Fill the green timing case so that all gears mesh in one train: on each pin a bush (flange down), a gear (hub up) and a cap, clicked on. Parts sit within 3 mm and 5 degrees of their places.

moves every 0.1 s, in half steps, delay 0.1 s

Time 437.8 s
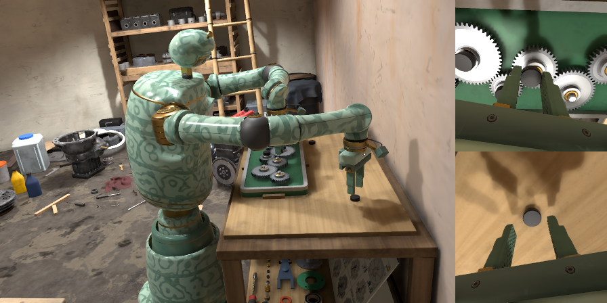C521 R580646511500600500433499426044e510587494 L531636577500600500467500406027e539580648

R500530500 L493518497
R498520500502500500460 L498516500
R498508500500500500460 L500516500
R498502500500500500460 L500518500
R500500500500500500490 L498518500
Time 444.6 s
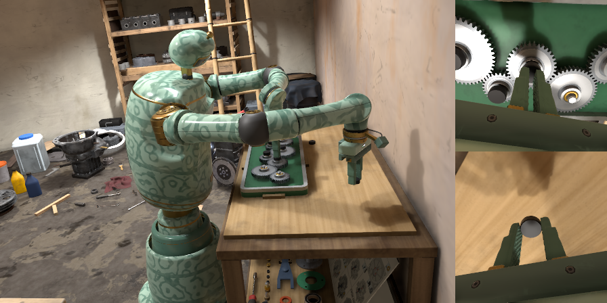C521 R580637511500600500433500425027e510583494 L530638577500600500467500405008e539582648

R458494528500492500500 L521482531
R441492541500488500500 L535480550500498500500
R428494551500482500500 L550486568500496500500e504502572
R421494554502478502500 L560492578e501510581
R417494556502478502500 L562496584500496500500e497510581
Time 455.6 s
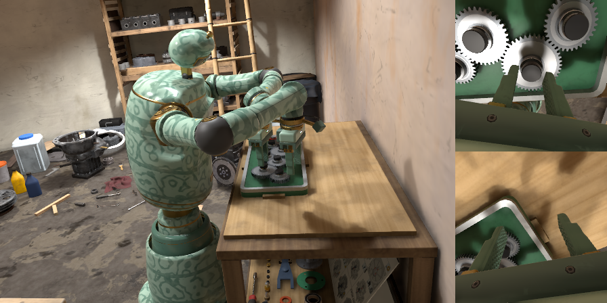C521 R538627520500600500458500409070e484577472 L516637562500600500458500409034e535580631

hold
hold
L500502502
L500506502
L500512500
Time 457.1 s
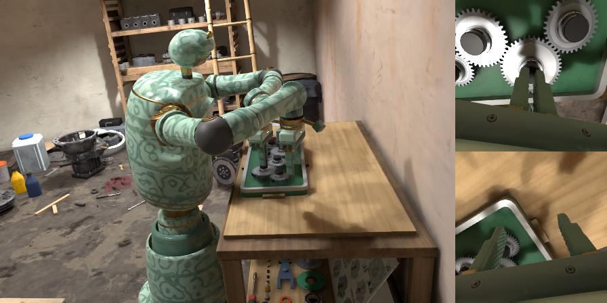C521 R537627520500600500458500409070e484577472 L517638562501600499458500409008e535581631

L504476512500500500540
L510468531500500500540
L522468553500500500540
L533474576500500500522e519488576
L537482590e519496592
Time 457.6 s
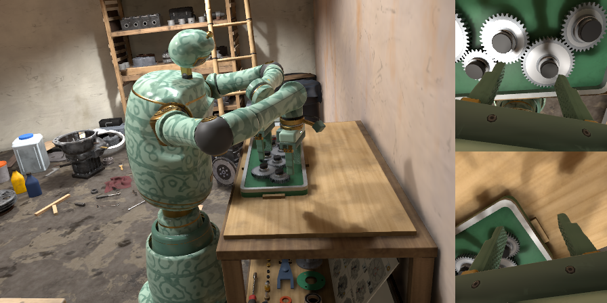C521 R537627520500600500458500409070e484577472 L520632571501600499458500409070e537576638

L540488595502500502500e514498597
L540492597e508504600
L540494597
L540496599
L542496599
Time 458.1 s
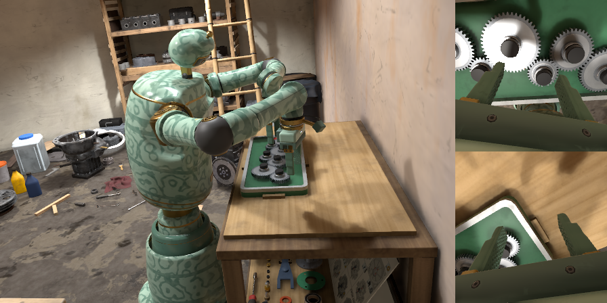C521 R538627520500600500458500409070e484577472 L531629597500600499458499409070e539576666

L542496599
L542496599e473516597
L540496597e469520591
L540496597
L542496599
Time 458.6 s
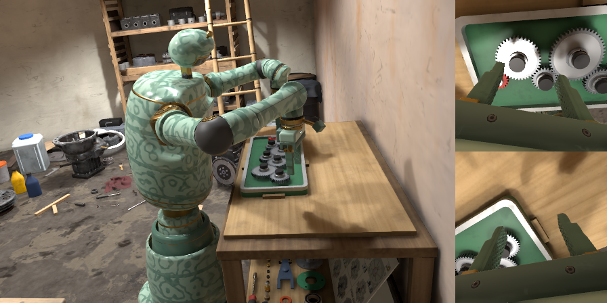C521 R538627520500600500458500409070e484577472 L542628624500600499458500409070e532580693

L542494599
L540494597
L537496590
L533498578
L524498557
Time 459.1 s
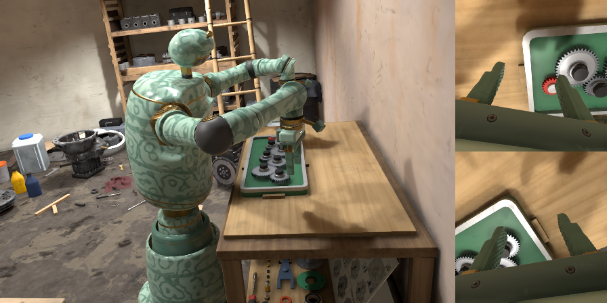C521 R538627520500600500458500409070e484577472 L553627652500600500458500409070e518583714

L515498536
L506498517
L501498504500500500500
hold
hold
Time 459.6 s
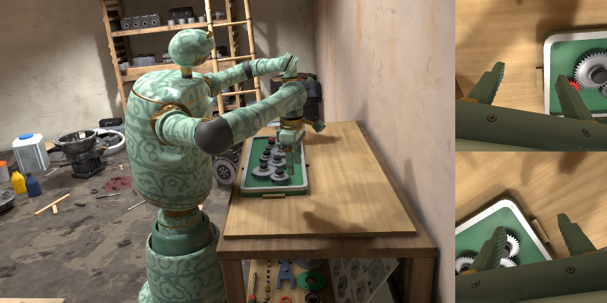C521 R538627520500600500458500409070e484577472 L555627657500600500458500409070e516584716

L500500500
hold
hold
hold
hold
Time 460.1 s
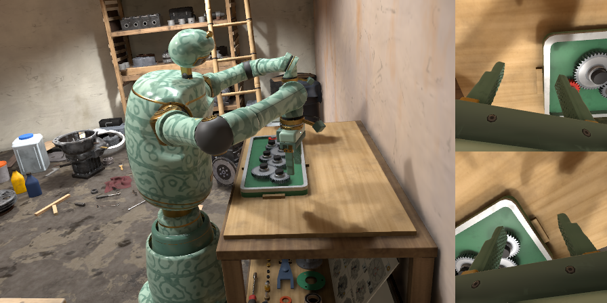C521 R538627520500600500458500409070e484577472 L555627657500600500458500409070e516584716

done
